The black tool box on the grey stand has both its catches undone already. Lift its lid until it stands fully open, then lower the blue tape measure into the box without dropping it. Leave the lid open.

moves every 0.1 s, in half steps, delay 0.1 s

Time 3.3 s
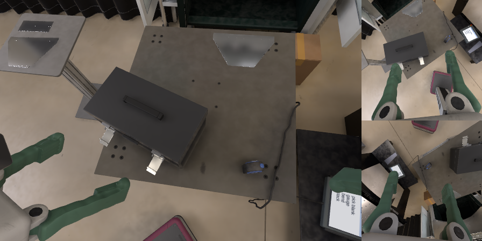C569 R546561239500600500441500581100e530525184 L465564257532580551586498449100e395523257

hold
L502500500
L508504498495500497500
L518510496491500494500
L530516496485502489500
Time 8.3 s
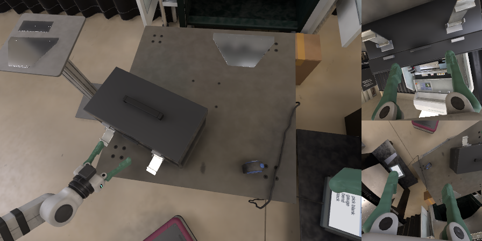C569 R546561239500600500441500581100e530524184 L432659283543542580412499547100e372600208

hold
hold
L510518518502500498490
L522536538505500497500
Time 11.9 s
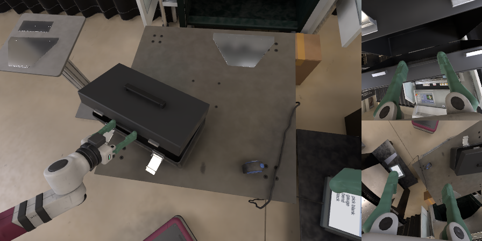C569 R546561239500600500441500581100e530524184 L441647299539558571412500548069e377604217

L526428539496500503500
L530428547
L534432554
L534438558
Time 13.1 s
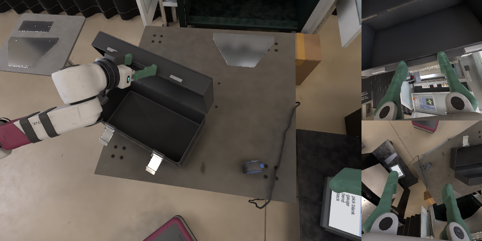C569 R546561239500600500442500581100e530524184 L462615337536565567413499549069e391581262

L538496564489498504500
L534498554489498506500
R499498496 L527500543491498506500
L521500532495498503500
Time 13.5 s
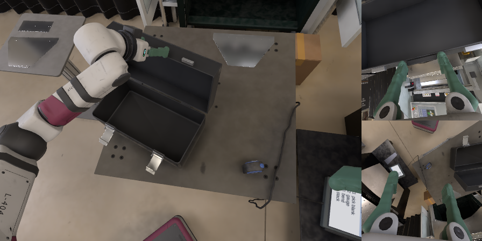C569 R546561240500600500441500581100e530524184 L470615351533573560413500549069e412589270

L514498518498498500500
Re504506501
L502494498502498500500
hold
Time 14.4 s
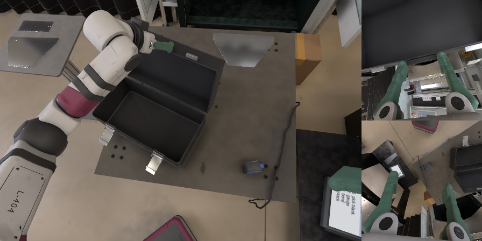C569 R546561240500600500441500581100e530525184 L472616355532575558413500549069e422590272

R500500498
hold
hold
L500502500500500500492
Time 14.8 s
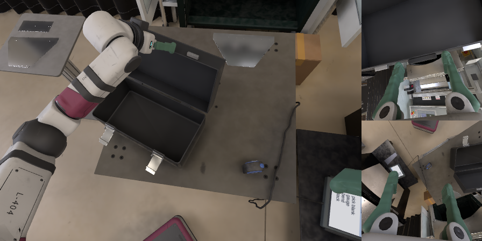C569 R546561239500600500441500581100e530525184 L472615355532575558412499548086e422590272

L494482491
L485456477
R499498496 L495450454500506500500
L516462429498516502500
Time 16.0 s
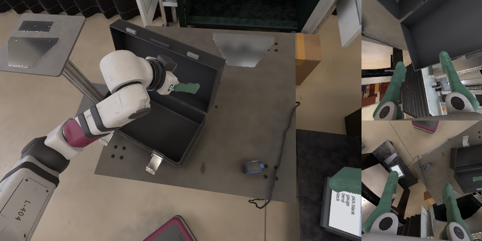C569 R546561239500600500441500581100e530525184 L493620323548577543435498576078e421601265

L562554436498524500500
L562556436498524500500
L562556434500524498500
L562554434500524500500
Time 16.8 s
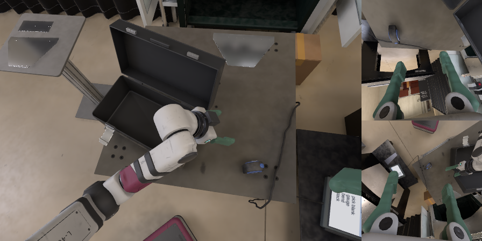C569 R546561239500600500441500581100e530525184 L520644294560577521467500595078e445621243

L556550433498522502500
L552548436498520502500
L547542441500518502500
L539536449500516502500
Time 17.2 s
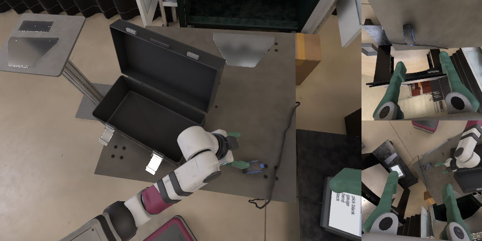C569 R546561239500600500441500581100e530525184 L533655280562578510484500599078e455624232

L524522467
L509508486500502500500
hold
hold
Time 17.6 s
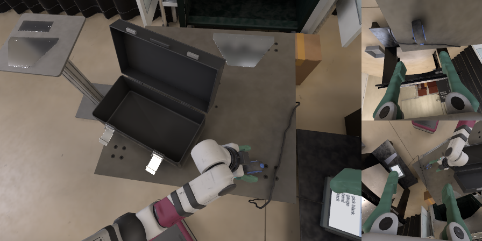C569 R546561239500600500441500581100e530525184 L539660272561579506491499600078e460624227

hold
hold
R502506500e498504500 L500506500e498506502
R502520500e498518500 L500520500e498520502
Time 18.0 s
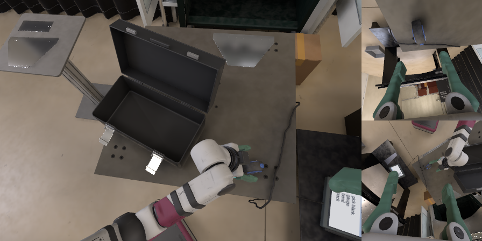C569 R546561239500600500441500581100e530525184 L539661272561579506491500600078e460624227

R500536498e502538502 L500536500e498534500
R498548500e507556503 L500548500e498542500
R500552500e507556503 L500550500e498544500
R500550500e502548502 L500548500e498544500
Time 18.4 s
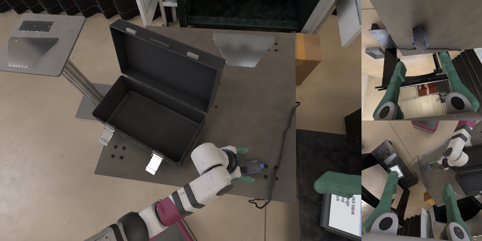C569 R546569239500600500441500581100e531533185 L539669272561579506491500600078e460630227

R500542498e500542500 L500542500e500544500
R497532496e493528497 L500532500e500542502
R499516496e491510498 L500514500e500528502
R500504498e496500499
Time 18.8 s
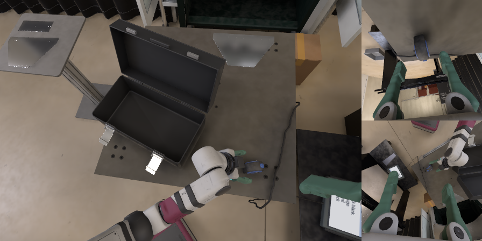C569 R546578239500600500441500581100e531542185 L539678273561579506491500600078e460640228

Re500498500
hold
L500502500
L500502500500500500486
L511512502500498500500
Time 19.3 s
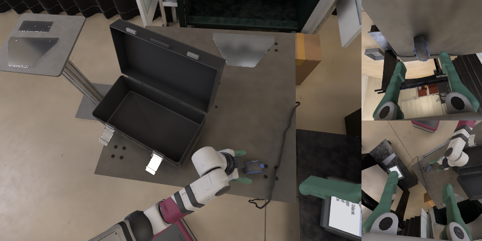C569 R546578239500600500441500581100e530542184 L539678273561579506491500600078e460641228

L527528503500494500500
R500500500 L540540504500494500500
L544546505500496500500
L540544506
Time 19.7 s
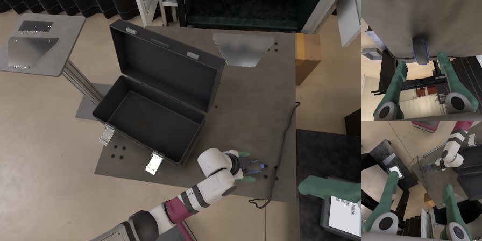C569 R546578239500600500441500581100e530542184 L544683273561579507488500599066e465639228

L534538505
L525530503
L518524500
L510514500
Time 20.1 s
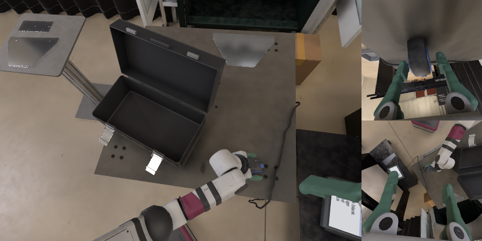C569 R546578239500600500441500581100e530542184 L552692275561579507487500599064e473634231

L504504501
hold
L500500500500498500460
L500500500500498500460
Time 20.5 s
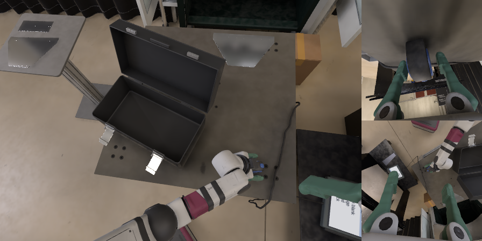C569 R546578239500600500441500581100e530542184 L553694275561579508487500599064e475632232

L500500498500500500460
L500498500500500500460
L500500500500500500464
hold
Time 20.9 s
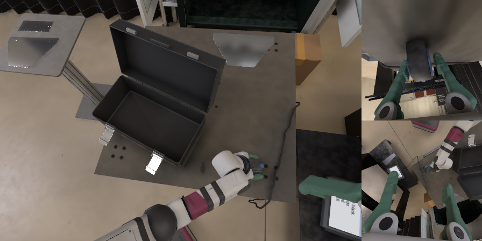C569 R546578239500600500441500581100e530542184 L553694275561579508487500599048e475632232

hold
hold
hold
hold
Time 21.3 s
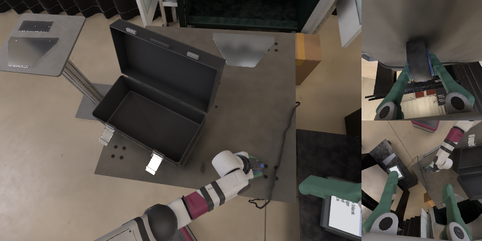C569 R546578239500600500441500581100e530542184 L553694275561579508487500599031e475632232

hold
hold
L500478500
L498454500
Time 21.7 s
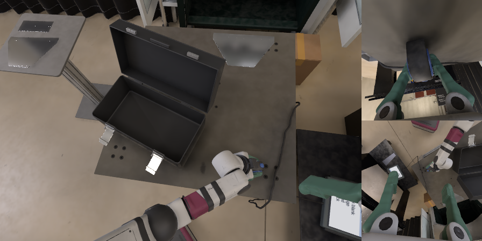C569 R546578239500600500441500581100e530542184 L553694275561579508487500599031e475632232

L494432501
L490418502
L485418505
L483428508
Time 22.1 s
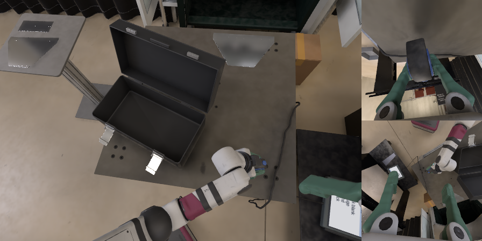C569 R546578239500600500441500581100e530541184 L552681275561579508486500599031e472635231

L489458506
hold
L502496500
hold
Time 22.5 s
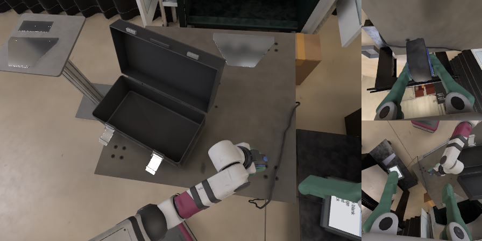C569 R546578239500600500441500581100e530541184 L550671276561579508487500599031e470635232

hold
hold
hold
L500496498
Re504506501
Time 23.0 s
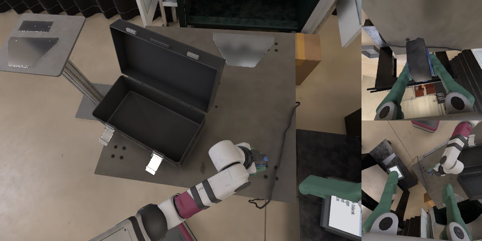C569 R546578239500600500441500581100e530541184 L550671276561579508487500599031e470635232

hold
hold
hold
L475486517500502498500
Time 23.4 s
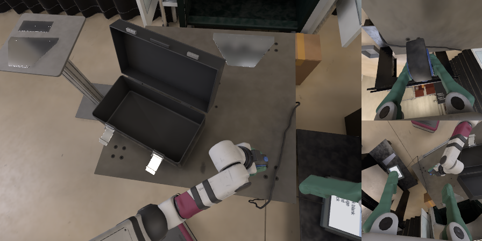C569 R546578239500600500441500581100e530542184 L550671276561579508487500599031e470635232

L450474537
L430468547500504498500
L421464551499506496500
L415462554499506496500
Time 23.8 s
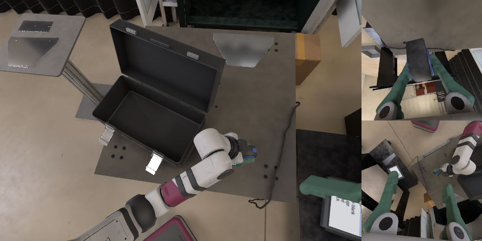C569 R546578239500600500441500581100e530542184 L539666284563578507489500599031e462637238

L415462554500506498500
L414462550500506500500
L412464549502504502500
L408470547502504502500
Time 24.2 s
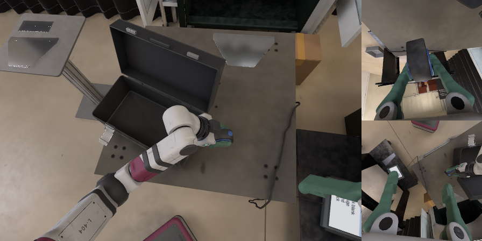C569 R546578239500600500441500581100e530542184 L520658295564577504493500600031e443634251

L405476546500504502500
L405488544500504502500
L406506540500504502500
L410532531500502502500
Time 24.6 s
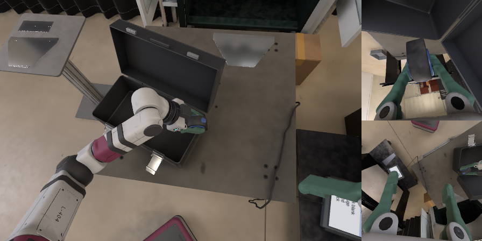C569 R546578239500600500441500581100e530542184 L499655305563578503496499600031e422624261

L421556522500502502500
L443578512500502502500
L464592501498502502500
L481594498
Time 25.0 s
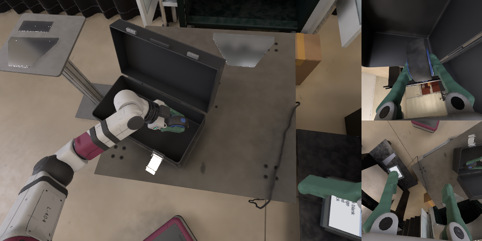C569 R546578239500600500441500581100e530542184 L484669308562578501498500600031e410620260

L493586497
L500572498
L500558498
L500542498
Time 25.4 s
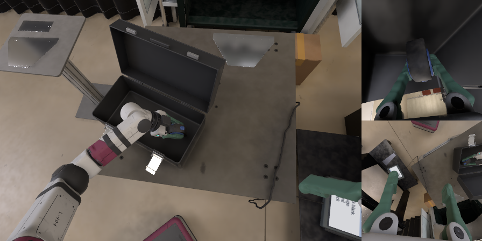C569 R546578239500600500441500581100e530542184 L483687308562579501498501600031e417628256

L500528498
L500514498
hold
L500498500
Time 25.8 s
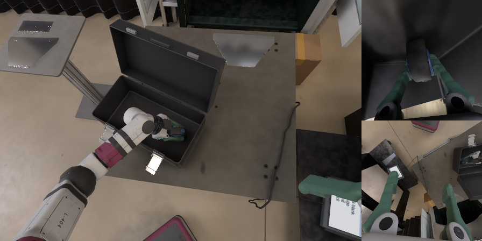C569 R546578239500600500441500581100e530542184 L483693308562579501498500600031e421630255

hold
hold
L500498498500500500527
hold
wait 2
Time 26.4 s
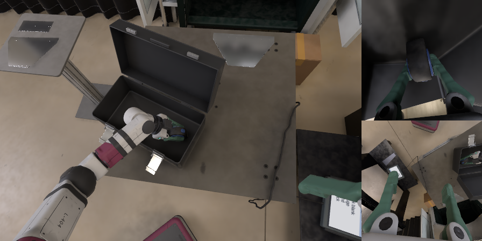C569 R546578239500600500441500581100e530542184 L483693308562579501498500600033e421630255

hold
hold
hold
L500500500
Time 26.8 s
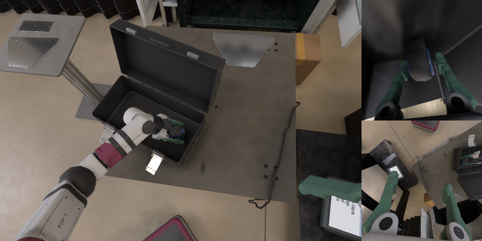C569 R546578239500600500441500581100e530542184 L483693308561579501498500600058e421630255

L500496500
L500476500
L500454500
L498432500
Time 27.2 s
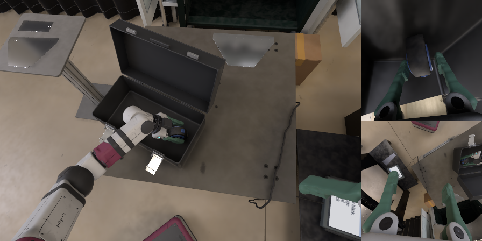C569 R546578239500600500441500581100e530542184 L483689308561579501498500600058e420629255

L500416498
L510408488
L521410475500502498527
L533416461
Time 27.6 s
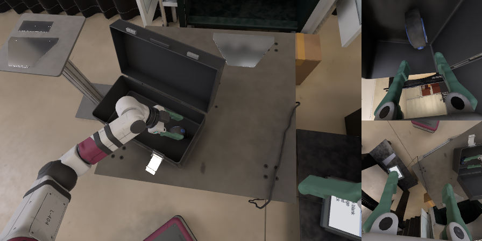C569 R546578239500600500441500581100e530542184 L484671307561579502498500600058e411624258

L543422450
L548430443498502498500
L549436439497502496500
L547442441499500496500
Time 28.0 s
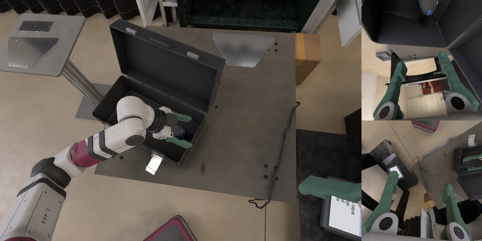C569 R546578239500600500441500581100e530542184 L493654296562579501499500600079e409621259

L542448446499500496500
L535458452499500496500
L529466461
L516480478
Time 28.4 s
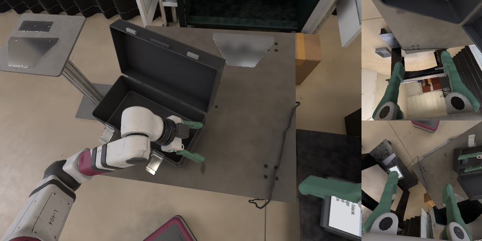C569 R546578239500600500441500581100e530542184 L502644284564577501498500600085e414625258

L505494493500502498500
hold
hold
L500500500
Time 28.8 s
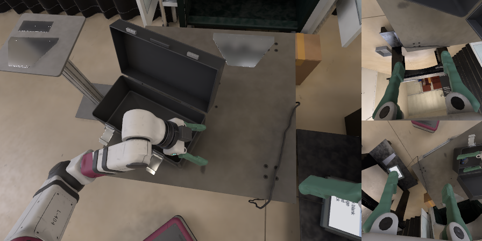C569 R546578239500600500441500581100e530542184 L503642283564576501499500600085e416626258

hold
L502500500
L502502500
hold
hold
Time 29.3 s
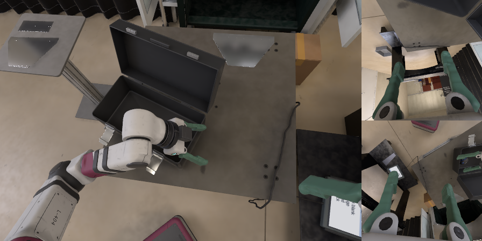C569 R546578239500600500441500581100e530542184 L503642283564576501499500600085e416626258

hold
hold
hold
hold
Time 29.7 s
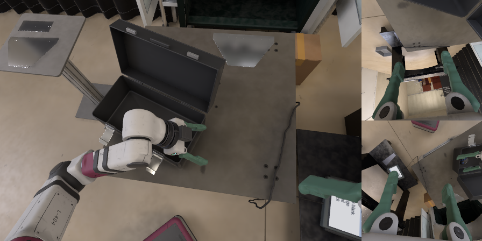C569 R546578239500600500441500581100e530542184 L503643283564576501499500600085e417626258

hold
hold
hold
